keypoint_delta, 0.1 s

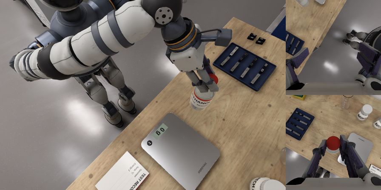R 137 398 231, 52 84 -15, -26 -1 -97, 34. L 28 346 474, -5 97 -24, -98 0 18, 120. Camera 632, -7 90 43, 100 8 0

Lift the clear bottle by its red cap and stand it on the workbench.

R526527534494498482516499545 L500500500500500500500500500
